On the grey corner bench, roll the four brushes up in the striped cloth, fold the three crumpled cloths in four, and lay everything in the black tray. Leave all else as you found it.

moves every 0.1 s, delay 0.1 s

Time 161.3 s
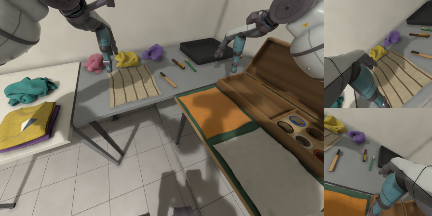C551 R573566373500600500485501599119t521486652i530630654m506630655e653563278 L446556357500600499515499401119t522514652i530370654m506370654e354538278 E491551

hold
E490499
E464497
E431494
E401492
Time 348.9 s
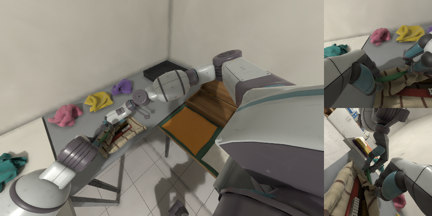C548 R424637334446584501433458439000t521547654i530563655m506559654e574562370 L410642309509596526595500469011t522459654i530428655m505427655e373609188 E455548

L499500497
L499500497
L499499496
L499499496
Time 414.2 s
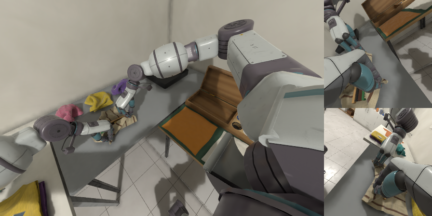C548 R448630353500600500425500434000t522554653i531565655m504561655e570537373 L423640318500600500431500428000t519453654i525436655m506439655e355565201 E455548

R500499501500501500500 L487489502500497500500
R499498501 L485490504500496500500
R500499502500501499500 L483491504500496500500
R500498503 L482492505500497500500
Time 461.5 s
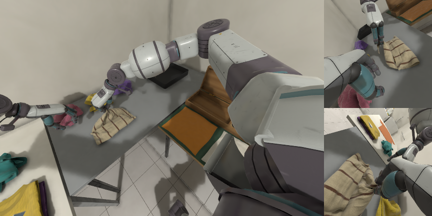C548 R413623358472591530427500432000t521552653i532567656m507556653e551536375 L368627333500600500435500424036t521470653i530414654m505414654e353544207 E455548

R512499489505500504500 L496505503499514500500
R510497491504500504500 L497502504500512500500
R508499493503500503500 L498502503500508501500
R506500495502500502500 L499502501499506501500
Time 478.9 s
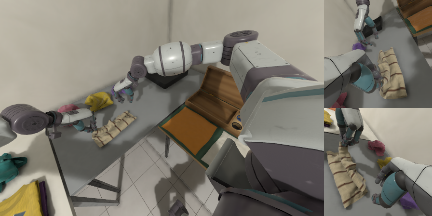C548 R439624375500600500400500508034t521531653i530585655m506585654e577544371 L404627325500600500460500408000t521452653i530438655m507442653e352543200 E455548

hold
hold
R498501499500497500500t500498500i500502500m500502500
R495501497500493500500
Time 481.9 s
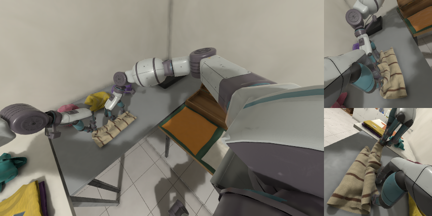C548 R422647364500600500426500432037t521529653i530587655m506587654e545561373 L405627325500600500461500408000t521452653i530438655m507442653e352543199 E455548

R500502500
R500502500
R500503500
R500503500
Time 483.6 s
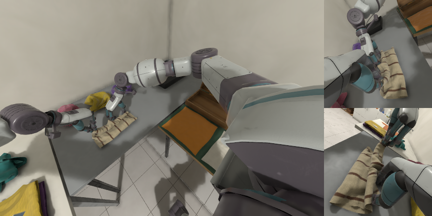C548 R424648363501600500426501432037t522529653i530587655m506587654e547561373 L405627325500600500461500408000t521452653i530438655m507442653e352543199 E455548

hold
hold
R500501500
Ri500501500
R500502500
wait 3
Rt499500501
R500502500
Rt499499501
R500503500
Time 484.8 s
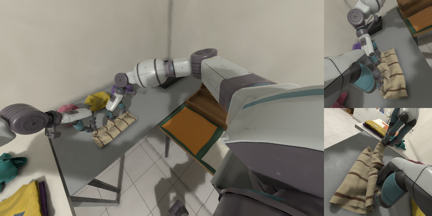C548 R424648363501600500426500432037t522529653i530587654m506587654e547562373 L405627325500600500461500408000t521452653i530438655m507442653e352543200 E455548

hold
hold
Rt500504500i500497500m500497500
Rt500506499i500496500m500495500
Ri500496500
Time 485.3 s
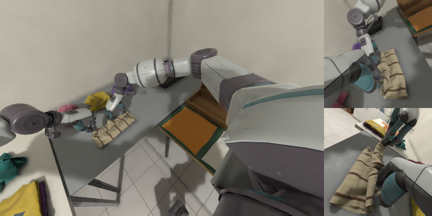C548 R424648363501600500426501432035t522530654i530586654m506585654e547561374 L405627325500600500461500408000t521452653i530438655m507442653e352543200 E455548

R500502500t500506499i500495500m500495500
Rm500495500
R500503500i500495500m500495500
Rt500502500i500495500m500495500
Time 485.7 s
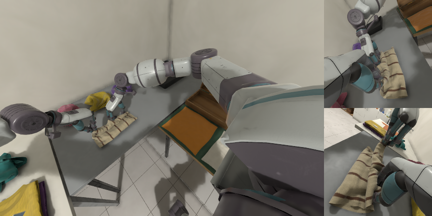C548 R424648363501600500426500432025t522536653i530582655m506580654e547562373 L405627325500600500461500408000t521452653i530438655m507442653e352543200 E455548

R501503501t500503500i500495500m500495500
Ri500494500m500495500
Rt500503501i500494500m500495500
Rt500503500i500493499m500495500
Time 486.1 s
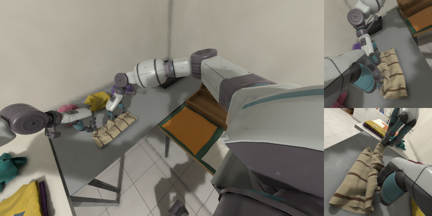C548 R424648363500600500426500432017t522538653i530578655m506573654e547562374 L405627325500600500461500408000t521452653i530438655m507442653e352543200 E455548

Rt500504500i500492499m500495500
Rt500505500i500493500m500495500
Ri500495500m500495500
Rt500505500i500494500m500495500
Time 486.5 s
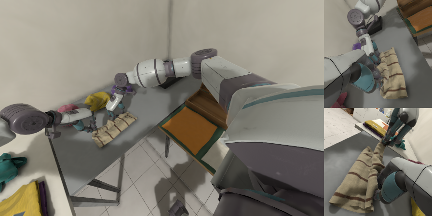C548 R424648363501600500426500432005t522543653i530569655m506566655e547562374 L405627325500600500461500408000t521452653i530438655m507442653e352543200 E455548

Rt500506500i500493499m500495500
Rt499506500i500492499
Rt500506500
Rt500507498i500493498m500497499
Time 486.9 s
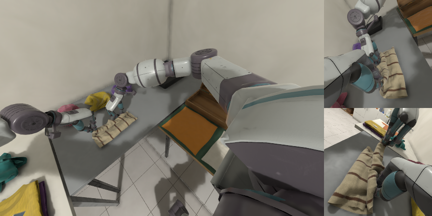C548 R424648363501600500426500432000t522547654i530566656m506561655e547562374 L405627325500600500461500408000t521452653i530438655m507442653e352543200 E455548

Rt502521492i499483493m501493496
Rt503533485i498475489m501489494
R500503500t504538483i497473488m501489494
hold
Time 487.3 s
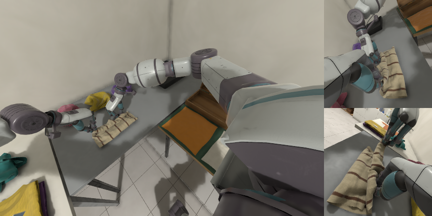C548 R424648363501600500426501432000t522548654i531565656m505557653e547562374 L405627325500600500461500408000t521452653i530438655m507442653e352543200 E455548

Ri497473487m502494496
hold
hold
hold
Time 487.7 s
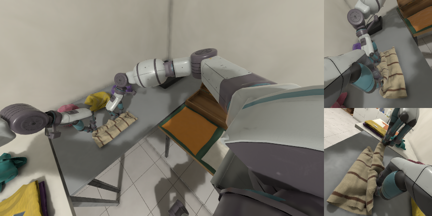C548 R424648363501600500426501432000t521550653i531565656m507552650e547562374 L405627325500600500461500408000t521452653i530438655m507442653e352543200 E455548

hold
R500503500
hold
hold
hold
R500504500
hold
R500503500
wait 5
R499499502501500501500 L500500500500501501500
R498495504502500502500 L500500500501502502500
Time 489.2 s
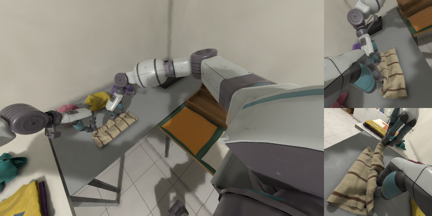C548 R424648363501600500427500432000t521550653i531565656m507553650e547562373 L405627325500600500460500408000t521452653i530438655m507442653e352543200 E455548

R497488506502500503500 L500500500501503503500e500494501
R498483507503500503500 L500500500502504504500
R500480507504500504500 L500499500502505505500
R503480504504500504500 L501500499502505505500
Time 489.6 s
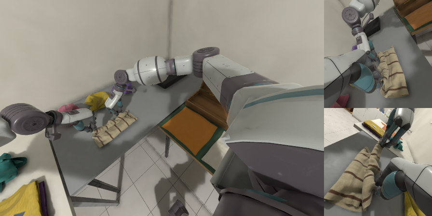C548 R423642366496600505427500432000t521550653i531565656m507553650e550559374 L404627325494600503455500411000t521451653i530438655m507442653e352541200 E455548

R506480502505500505500e516488501 L501499500503505506500
R508480501505500505500e521488500 L501499500504506507500
R510481499505500505500e523490499 L502499499504506507500
R512483497506500505500e524490499 L502499498504506507500
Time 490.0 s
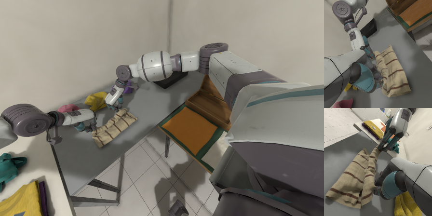C548 R425634367489599511427500432000t521550653i531566656m507553650e555556374 L404627325486599508449500414000t521451653i530438655m507442653e352540200 E455548

R513485495507501506500e526490498 L502499498505507508500
R514487493508502507500e528490497 L502499498506507508500
R513489492507502507500 L501499499506506508500
R513493491506501506500 L502500498505505507500
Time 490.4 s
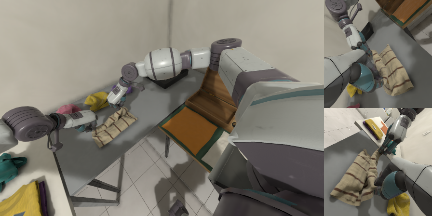C548 R431628365481596522425500434000t521551653i531566656m507553650e566551373 L405626325477596517441500419000t521451653i530438655m507442653e352540198 E455548

R510495493504501504500 L501499499504504505500
R507497495503501503500 L501500499502503504500
R504499497 L500500500501501502500
hold
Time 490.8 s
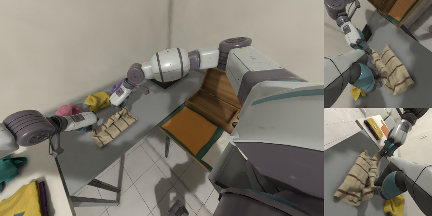C548 R434626362475593528424500435000t521551653i531566656m507553650e574550372 L405625324471593523437499423000t521451653i530438655m507442653e351541197 E455548

hold
hold
hold
R501499499502500501500 L501500499502501502500
R502498498504500503500 L502499498503501504500
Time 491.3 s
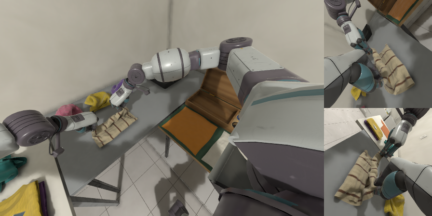C548 R434626362475592529424500435000t521551653i531566656m507553650e575550371 L405625324470592525436500423000t521451653i530438655m507442653e352541196 E455548

R504497497506499506500 L503497496505502506500
R506496496508499507500 L503495496507502508500
R507495496509499507500 L503496495508502509500
R506495496509499508500 L504496496508502509500
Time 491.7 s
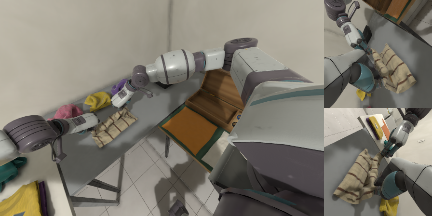C548 R436624361466586538425500434000t521551653i531566656m507553650e581550370 L405623323461586534434500424000t521451653i530438655m507442653e351546193 E455548

R505496496509499508500 L504496496508502508500
R505496496508499507500 L502496496507502508500e500510490
R505496497507499506500 L502497496507502508500e500508491
R504496497506499506500 L503497497506502507500e501509494
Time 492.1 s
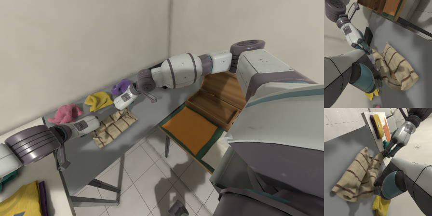C548 R438622360458578547426500433000t521551653i531566656m507553650e586551368 L406621322454578543432500426000t521451653i530438655m507442653e351550189 E455548

R503498497505499505500 L502499497504501505500
R502498499504500503500 L501498499503501504500
R501500499502500501500
hold
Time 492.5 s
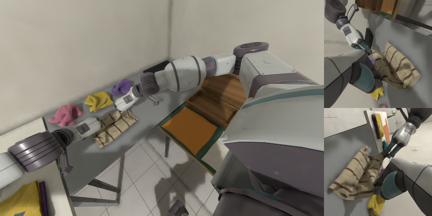C548 R438621359453572551426500432000t521551653i531566656m507553650e590553366 L407621322450572548431500428000t521451653i530438655m507442653e351553187 E455548

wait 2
L500500499
hold
R500499500
L500501499
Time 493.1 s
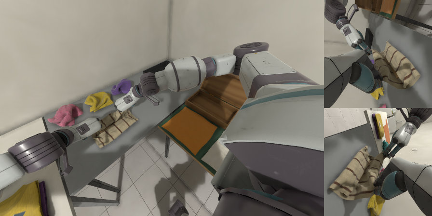C548 R438621359453572551426500432000t521551653i531566656m507553650e590553366 L407621322449572548431500428000t521451653i530438655m507442653e351554187 E455548

hold
hold
hold
R503501499501500501500 L501501498501500501500
R507502498502499502500 L502502495502500502500
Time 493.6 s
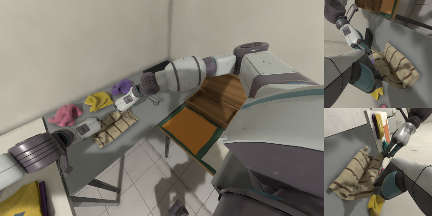C548 R438621359453572551426500432000t521551653i531566656m507553650e590553366 L407621321449572548431500428000t521451653i530438655m507442653e351554187 E455548

R511504497504499504500 L504504491504501503500
R513506496505498505500 L506505489505502504500
R513508494505498505500 L507507488505502505500
R512508495504499505500 L506507490505501505500
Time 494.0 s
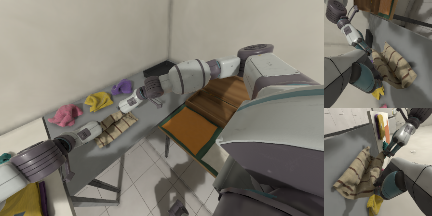C548 R442622358449567554428500431000t521551653i531566656m507553650e596554364 L408622318448567552430501429000t521451653i530438655m507442653e352558183 E455548

R511509494504499504500 L506508491504501504500
R510510494504499503500 L507509492503500504500
R509510493503499503500 L507509492503500503500
R508510493502500502500 L508510492502500503500
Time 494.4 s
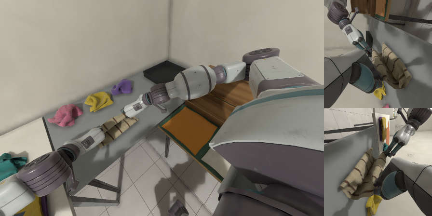C548 R447625356444560557429500430000t521551653i531566656m507553650e601557360 L411625314444561556429500429000t521451653i530438655m507442653e353565179 E455548

R508510493502500502500 L507511492502500502500e503511496
R507511493502500502500 L507512492502500502500
R507511494502500502500 L506511493502500502500
R506509495502500502500 L505509494502500502500
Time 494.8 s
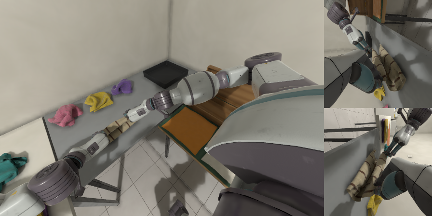C548 R450630353442557558429500430000t521551653i531566656m507553650e605561358 L414630311442557558429500430000t521451653i530438655m507442653e355571177 E455548

R504507497 L503507496
R503506498501500501500 L502506497501500501500
L501503499
hold
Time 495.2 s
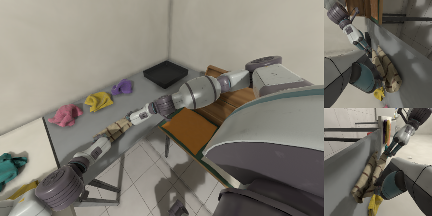C548 R451633351441554559429500430000t521551653i531566656m507553650e607563356 L415633309441555560429500430000t521451653i530438655m507442653e356575175 E455548

hold
hold
hold
hold
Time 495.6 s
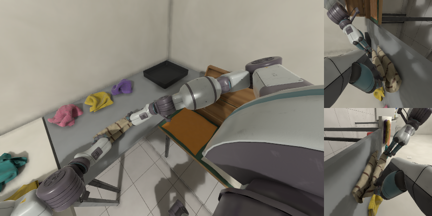C548 R452633351441554559429500430000t521551653i531566656m507553650e607564356 L416633309441555560429500430000t521451653i530438655m507442653e356575175 E455548

L500500501
hold
hold
hold
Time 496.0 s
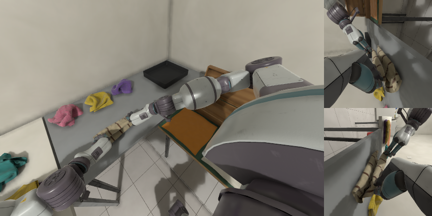C548 R452633351441554559429500430000t521551653i531566656m507553650e607564356 L416633310441555560429500430000t521451653i530438655m507442653e356575175 E455548

R502502498501500500500 L501502497500500501500
R505504496 L503504495501500501500
R507507494501500501500 L506507492502500502500
R508508493502500502500 L507508491502500502500
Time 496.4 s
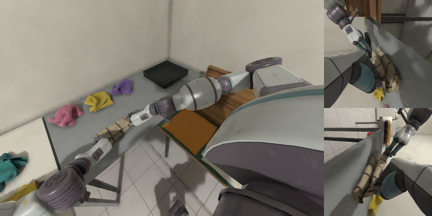C548 R453634350441554560429500430000t521551653i531566656m507553650e608564355 L416634309441554560429500430000t521451653i530438655m507442653e357576174 E455548

R509511493503500502500 L506511491501500502500
R508511494 L505511493502500503500
R506512495501500501500 L505513494e504510498
R505512496 L504513495
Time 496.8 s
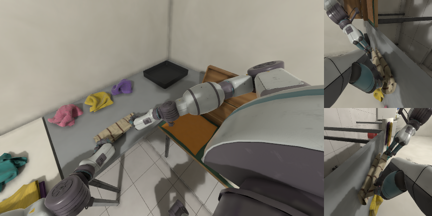C548 R456638347439551561429500430000t521551653i531566656m507553650e610567352 L419638305439550562429500430000t521451653i530438655m507442653e358582172 E455548

R504512497 L503511497
R503510498e500503499 L502510497
R502508499e499502500 L502508498
R501506499e499502500 L501506498
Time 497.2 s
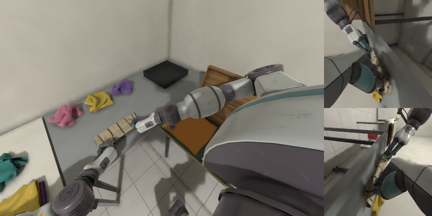C548 R457642346439550561429500429000t521551653i531566656m507553650e611570351 L421642304439549562429500430000t521451653i530438655m507442653e360585171 E455548

R501504500 L500503499
hold
hold
hold
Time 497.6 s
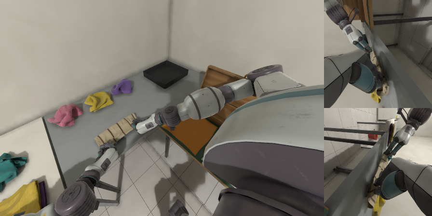C548 R458644345439550561429500429000t521551653i531566656m507553650e611570351 L421644303439549562429500430000t521451653i530438655m507442653e360586171 E455548

R500503499 L501503500
R499505498 L503505501499499499500
R499504498500501500500
L501501501
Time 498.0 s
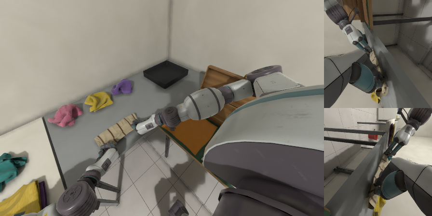C548 R458645345439550561429500429000t521551653i531566656m507553650e611571351 L421645304439550561429500429000t521451653i530438655m507442653e360587171 E455548

hold
hold
hold
Rt504530486i497475489m500498499 Lt504470487i498520491m500506496
Rt502513494i498491496m499509502 Lt502486494i499505498m499496499
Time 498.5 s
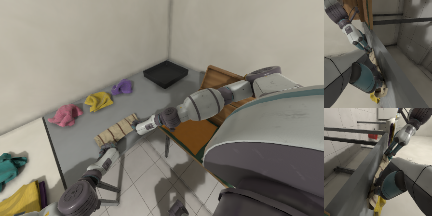C548 R457645345439550562428500430000t521551653i531566656m507553650e611572351 L422645304439551561429500429000t521451653i530438655m507442653e361587172 E455548

Rt500493499i498506498m499516503 Lt500505500i500490500m499486501
Rt500486501i499512500m499523505 Lt500512501i500485500m500486501
Rt500484501i499513499m499518504 Lt501514501i499484499m500483501
Rt500490501i500507499m500510501 Lt500509501i500491500m500491501
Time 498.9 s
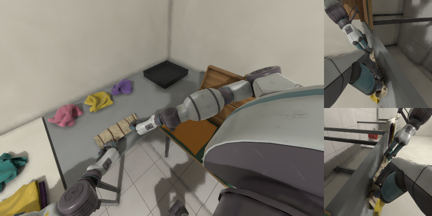C548 R458645345439550562428500430011t521543653i530575655m506573654e611572351 L422645304439550561429500429010t521458653i530426655m506428654e361587172 E455548

Rt500497500i500501499 Lt500502500i500498500
hold
Rt500501500 Lm500501500
hold
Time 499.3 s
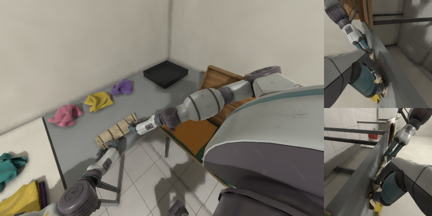C548 R458645345439550562428500430021t521537653i530579654m506578654e611572351 L422645304439550561429500429020t521462653i530422655m506422655e361587172 E455548

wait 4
R507497498498499498500t500496500i500504500m500504500 L503497493499501498500t500504500i500497500m500496500
R512493495496500496500t500495500m500505500 L505494488497500497500t500505500i500495500m500495500
R512487497494503495500 L503489487495497494500
R509486500492505494500 L499487490494494492500
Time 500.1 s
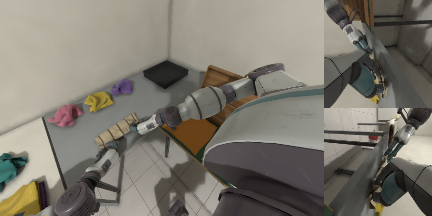C548 R461644343442555560428500430028t521534653i530582654m506582654e613566351 L423644300440554559429500429028t521466653i530418655m506418654e360584170 E455548

R506485505491508494500i500501500 L495485494494492491500
R503486507490510494500 L493485497493490490500e494485507
R501486507490511493500 L492485499493489490500e493484510
R501485506490511493500 L492485499494489490500
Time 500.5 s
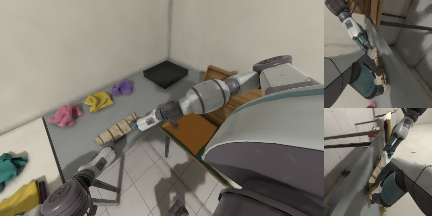C548 R463639345452565559421498438030t521533653i530583654m506583654e613561353 L421639297442566548437502422030t521467653i530417655m506417655e358580171 E455548

R500486506490511494500 L493486499494489490500
R499486507490511494500 L492486499494489490500
R499487507490511494500 L492487500493489490500
R499489507491511494500 L491489501493489491500
